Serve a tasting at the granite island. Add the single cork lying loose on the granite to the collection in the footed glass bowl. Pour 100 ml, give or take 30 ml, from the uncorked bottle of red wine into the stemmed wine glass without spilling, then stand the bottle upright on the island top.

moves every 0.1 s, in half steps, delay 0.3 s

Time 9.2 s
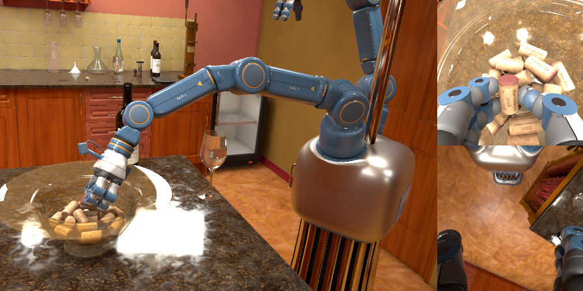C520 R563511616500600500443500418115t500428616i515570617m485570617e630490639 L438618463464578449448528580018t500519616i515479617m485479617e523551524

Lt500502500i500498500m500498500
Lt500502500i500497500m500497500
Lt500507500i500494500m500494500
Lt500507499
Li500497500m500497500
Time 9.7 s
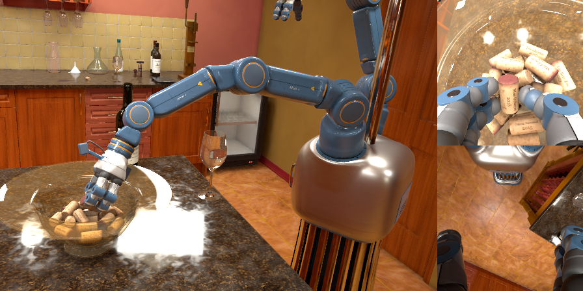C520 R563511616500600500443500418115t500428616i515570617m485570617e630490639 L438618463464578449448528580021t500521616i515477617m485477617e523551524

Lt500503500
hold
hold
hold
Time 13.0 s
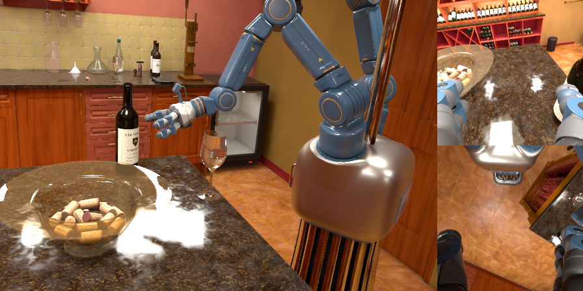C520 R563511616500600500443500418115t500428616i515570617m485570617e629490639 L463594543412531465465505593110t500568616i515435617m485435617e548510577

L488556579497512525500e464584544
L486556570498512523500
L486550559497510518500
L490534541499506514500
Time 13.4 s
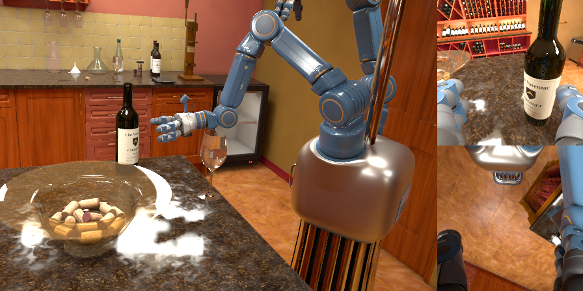C520 R563511616500600500443500418115t500428616i515570617m485570617e629490639 L463605563405514471471502596110t500568616i515435617m485435617e542523587

L495520524499504508500
L496508509
L499502502
hold
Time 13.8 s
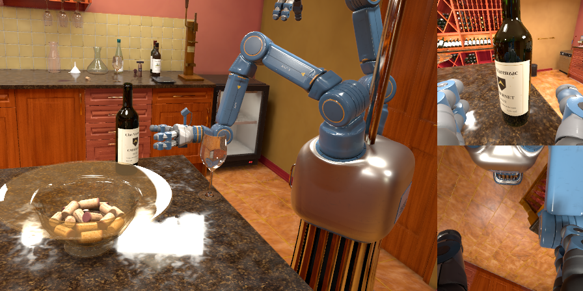C520 R563512617500600500443500418115t500428616i515570617m485570617e629490639 L460614574403501477477500597110t500568616i515435617m485435617e537540596

hold
hold
hold
L501498498
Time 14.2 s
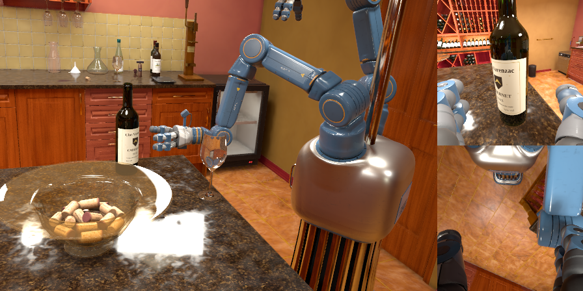C520 R563511616500600500443500418115t500428616i515570617m485570617e629490639 L460615575403501478478500597110t500568616i515435617m485435617e537542597

L501496498499500502500
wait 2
L488500497t500498500i500503500m500503500
L474498494t500495500i500505500m500505500
L455498489i500505500m500505500
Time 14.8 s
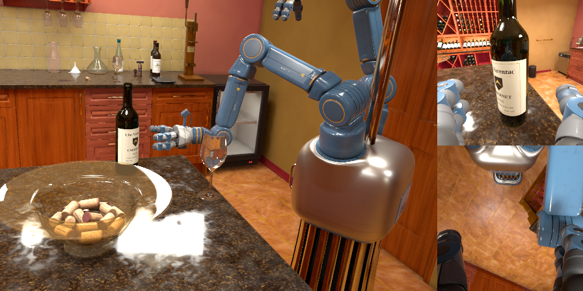C520 R563511616500600500443500418115t500428616i515570617m485570617e629490639 L460615575403500478478500597110t500568616i515435617m485435617e537542597

L437500486t500496500i500505500m500505500
L426500486t500496500i500505500m500505500
L427498484t500496500i500505500m500505500
L435498485t500496500i500505500m500505500
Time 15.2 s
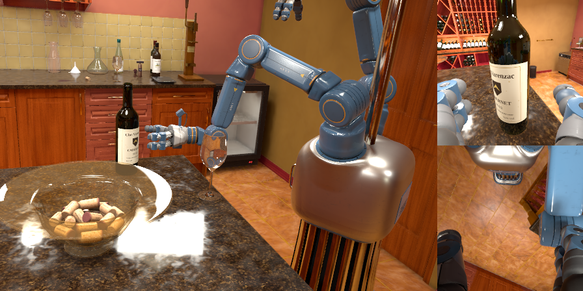C520 R563511617500600500443500418115t500428616i515570617m485570617e629490639 L454614574403500477477500597102t500564616i515439617m485439617e535543595

L445500487t500496500i500505500m500505500
L461500491t500496500i500505500m500505500e490518492
L476498495t500496500i500505500m500505500
L484498496t500496500i500505500m500505500
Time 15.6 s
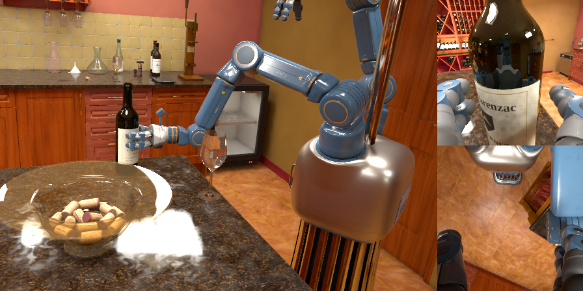C520 R563511616500600500443500418115t500428616i515570617m485570617e629490639 L440615571403500477477500597094t500560616i515443617m485443617e530548590

L488500497t500496500i500505500m500505500
L494500498t500496500i500505500m500505500
L498500499t500496500i500505500m500505500
Lt500496500i500505500m500505500
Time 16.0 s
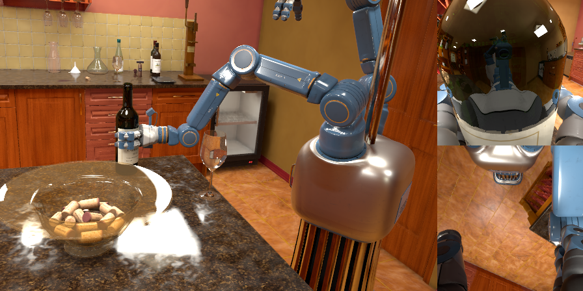C520 R563511617500600500443500418115t500428616i515570617m485570617e630490639 L432615569403500477477500597083t500555616i515449617m485449617e528551588

Lt500496500i500505500m500505500
Lt500496500i500505500m500505500
Lt500496500i500505500m500505500
Lt500496500i500505500m500505500
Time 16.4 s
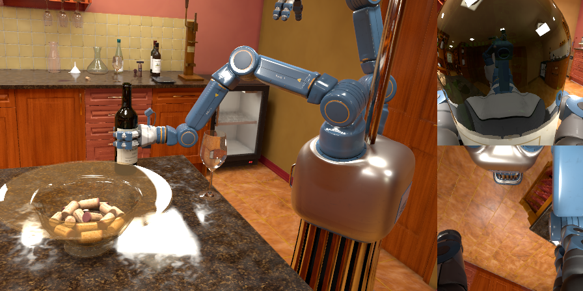C520 R563511616500600500443500418115t500428616i515570617m485570617e630490639 L431615569403500478478500597074t500551616i515455617m485454617e528552587

Lt500496500i500505500m500505500
Lt500495500i500505500m500505500
Lt500495500i500505500m500505500
Lt500495500i500499500m500500501
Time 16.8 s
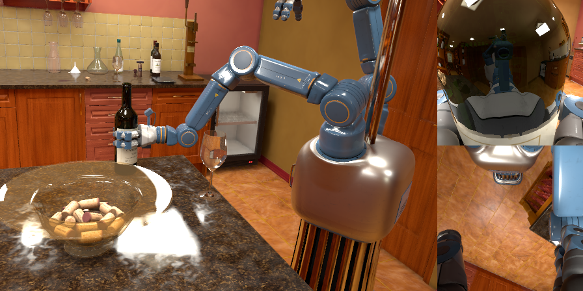C520 R563511616500600500443500418115t500428616i515570617m485570617e630490639 L431615569403500478478500597066t500547616i515459617m485459617e528552587

Lt500495500m500499500
Lt500495499i500504499m500504499
Lt500487496i500514497m500513496
Lt500479492i500521493m500521493
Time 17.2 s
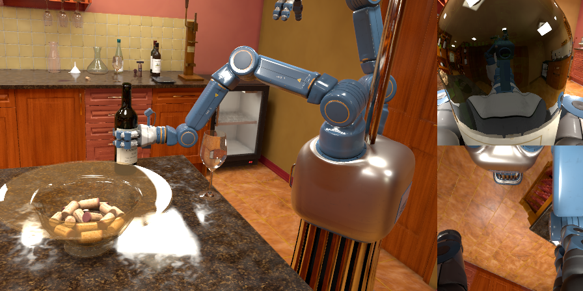C520 R563511616500600500443500418115t500428616i515570617m485570617e630490639 L431615569403500478478500597056t500542616i515463617m485463618e528552587

Lt500477491i500521493m500521493
Lt500477490i500521492m500521492
Lt500478491
hold
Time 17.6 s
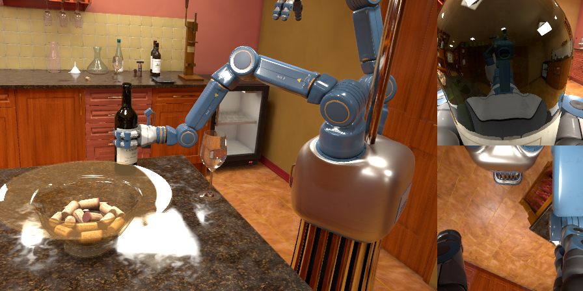C520 R563511616500600500443500418115t500428616i515570617m485570617e630490639 L431615569403500478478500597049t500537615i515466617m485466617e528552587

hold
L502500501
hold
hold
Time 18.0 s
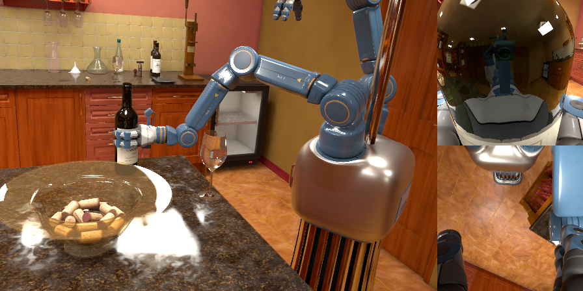C520 R563511616500600500443500418115t500428616i515570617m485570617e630490639 L431615569403500478478500597047t500536615i515467617m485467617e528552587

L503498499504498501500
L504494500507496505500
L505488498512492509500
L508484497515488512500
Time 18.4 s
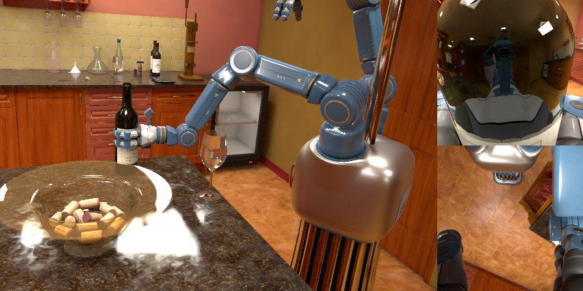C520 R563511616500600500443500418115t500428616i515570617m485570617e630490639 L431615569403500478478500597047t500536615i515467617m485467617e528552587

L514480492519484516500
L520480486522482520500
L526480484524480520500
L529480481524480520500
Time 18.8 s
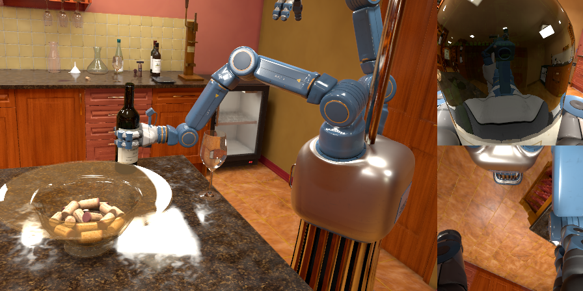C520 R563512616500600500443500418115t500428616i515570617m485570617e630490639 L432614568404497472472492596047t500536615i515467617m484467617e528552588

L531480480524482520500
L533484481525482518500
L536486480525480518500
L536484480525480518500
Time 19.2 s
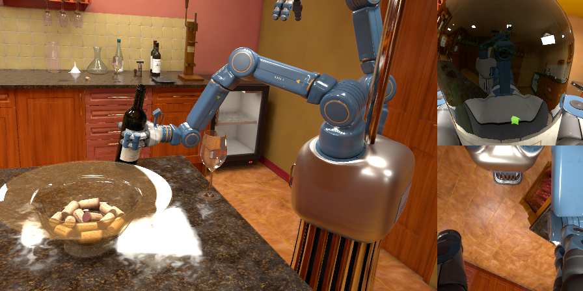C520 R563512616500600500443500418115t500428616i515570617m485570617e630490639 L437611565410489457462471588047t500536615i515467617m484467617e528552588

L537484478525480518500
L538484480524482520500
L538484480522482520500
L538482480525480518500
